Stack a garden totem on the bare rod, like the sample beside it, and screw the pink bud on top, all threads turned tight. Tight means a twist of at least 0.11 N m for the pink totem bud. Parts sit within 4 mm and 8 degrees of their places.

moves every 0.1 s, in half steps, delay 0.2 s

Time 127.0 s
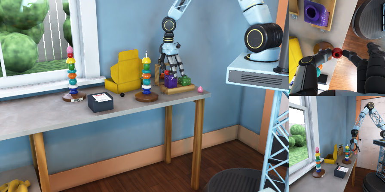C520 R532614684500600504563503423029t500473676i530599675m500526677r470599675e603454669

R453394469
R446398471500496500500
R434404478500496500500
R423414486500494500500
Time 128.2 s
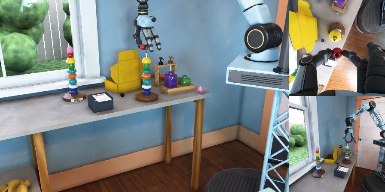C520 R497580681500600503568502426029t500473676i530599675m500526677r470599675e597454666

hold
hold
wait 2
R508500512
R519500524501500501500
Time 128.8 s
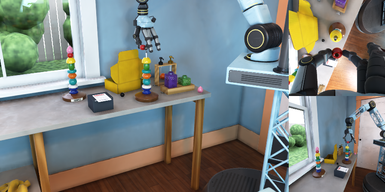C520 R497580681500600504568503426029t500473676i530599675m500526677r470599675e597454666

R525500534503500503500
R524502532503500503500
R515506522
R508514512503500500500
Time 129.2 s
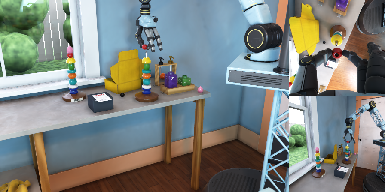C520 R501580687498600505568505426029t500473676i530599675m500526677r470599675e600453666

R504518504
R501522499
R500526500
R500532500
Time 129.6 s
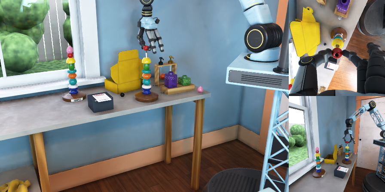C520 R502584688498600506568506427029t500473676i530599675m500526677r470599675e600454667

R500536500
R500538500
R500534500
R500526500
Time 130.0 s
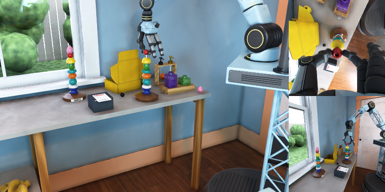C520 R502592688498600506567505426029t500473676i530599675m500526677r470599675e597456669

R501514499
hold
hold
R500504500
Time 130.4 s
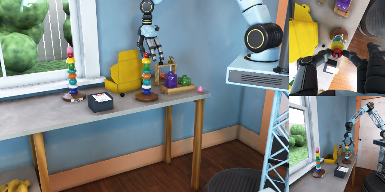C520 R502594688498600506568506427029t500473676i530599675m500526677r470599675e596457670

hold
Rt500507498m500491498
R500504500501500499500t500499500m500499500
R499504499502500496500m500501500
R499504499503500494500t500499500
R499502499504500496500
R499500499504500496500t500499500m500501500
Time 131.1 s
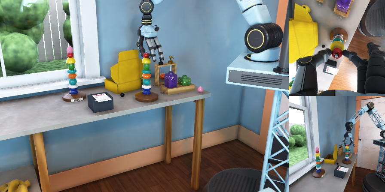C520 R502594688500600507568505427033t500471676i530599675m500527677r470599675e594458670

R506490500503502497500t500495500i500502499m500505500r500502499
R518476508t500489500i500513492m500509500r500513492
R543462520500506500500t500487500i500519488m500511501r500519488
R569462534499512501500t500488500i500518487m500511501r500518487
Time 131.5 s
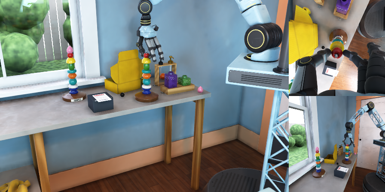C520 R503593689502600509567505426042t500467676i530603673m500532677r470603673e595456668

R587470542496518501500i500511491r500511491
R598480546496522501500t500496500i500505496m500504500r500508493
R603492545496526501500i500509492
R603502545496528501500
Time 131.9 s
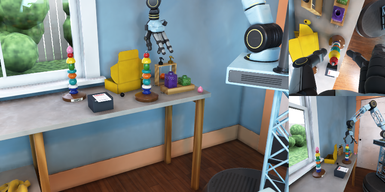C520 R519586696502600507559505419063t500456676i530617664m500542678r470621660e608450665

R604512543494530500500i500505496
R604520540496530501500i500504496r500501499
R603532533496532501500i500502498
R600542530494534503500
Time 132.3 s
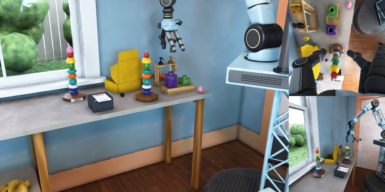C520 R543589705502600504538503408064t500455676i530624658m500543678r470624657e618446662

R595554524494534503500
R591564520496534504500
R586570514497532503500
R583574511500532500500
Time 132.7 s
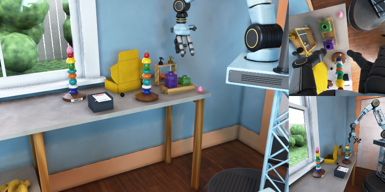C520 R559599710500600500518500402064t500455676i530625657m500543678r470624657e624445664

R580578511500530500500
R577580511501528499500
R576582512500526500500
R573584515501524499500
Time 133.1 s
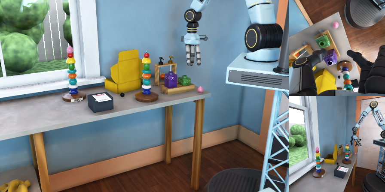C520 R576614712499600500497500400064t500455676i530624657m500543678r470624657e625448671

R566586516501518499500
R552590515
R533582513500504500500
R517564506
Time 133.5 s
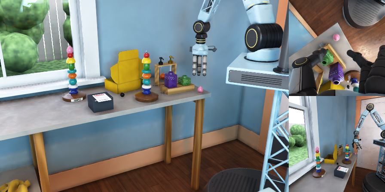C520 R590634715499600500484500401064t500455676i530624657m500543678r470624657e622456683

R507536502
R501516499
hold
hold
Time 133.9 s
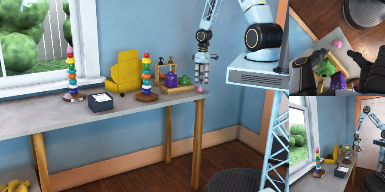C520 R591641716499600500483500401064t500455676i530624657m500543678r470624657e618462690

hold
hold
hold
hold
R500516497t500504500m500496500
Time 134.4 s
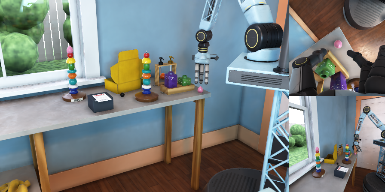C520 R591641716499600500483500401064t500455676i530624657m500543678r470624657e618462690

R500536494t500505500m500495500
R500552494t500505500m500495500
R500552497t500505500m500495500
R502548496t500505500m500494500
R500542497t500505500m500494500
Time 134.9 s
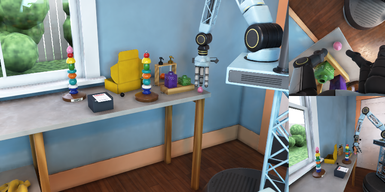C520 R591650715499600500483500401054t500460676i530624657m500537678r470624657e612468695

R500536500t500505500m500494500
R500530500t500505500m500494500
R500518500t500505500m500494500
Rt500505500m500494500
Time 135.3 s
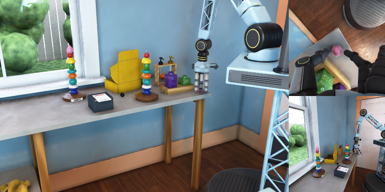C520 R591657715499600500483500401043t500465676i530624657m500531678r470624657e606474699

Rt500505500m500498500
Rt500505500m500501500
Rt500502499m500495498
Rt500506498i500495504m500486496r500495504
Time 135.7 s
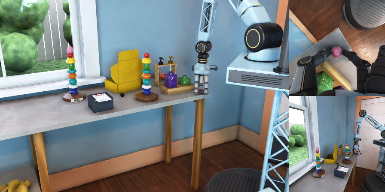C520 R591658714499600500483500401034t500470676i530624657m500527679r470624657e605475700

Rt500510496i500493506m500479493r500493506
Rt500512496i500492506m500480493r500492506
Rt500513496i500492506r500492506
Ri500492506r500492506
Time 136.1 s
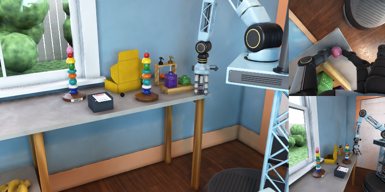C520 R591658714499600500483500401030t500471676i530619661m500524678r470619661e605475700

Ri500492505r500492505
R499486499500498500500i500492505r500492505
R493464493i500492505r500492505
R484438482500492500500i500492505r500492505
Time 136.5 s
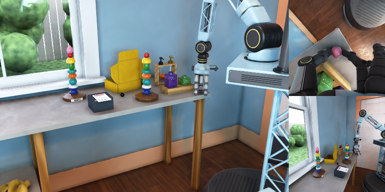C520 R591658714499600500483500401030t500471676i530609668m500524678r470609668e606475699

R472416469500486500500i500492505r500492504
R459404461499478499500i500493504r500492504
R450402457499474499500e534432421
R441406453500470500500e531440424
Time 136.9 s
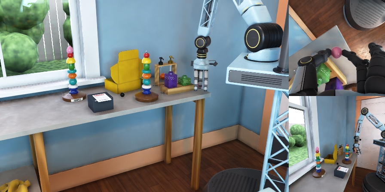C520 R586642709499600500493500400030t500471676i530599675m500524678r470599674e612462688

R436410450500468500500e530448429
R433412453499464501500r500498501e530456438
R427418455497462500500e524464446
R420422457497460500500e519472453
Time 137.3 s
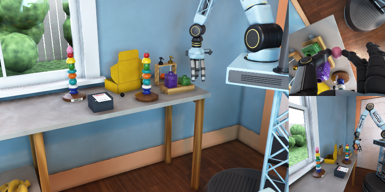C520 R574624700500600501515501401030t500471676i530597676m500524678r470596676e617451673

R417424456499460501500e513478458
R416426458499460501500e510482464
R416426458499458501500
R413426458499458501500
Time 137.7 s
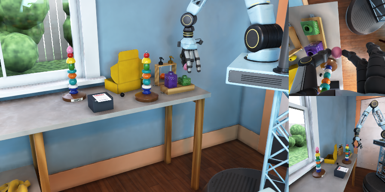C520 R560610692500600500538500408030t500471676i530597676m500524678r470595676e620446663

R414426459499460501500
R413430460500462500500
R408434464500462500500
R401440471499464501500
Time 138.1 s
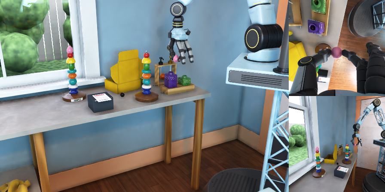C520 R543595684500600500563500422030t500471676i530597676m500524678r470595676e620444658

R396448478499468501500
R393458486499472501500
R391466491500474500500
R405476494500480500500
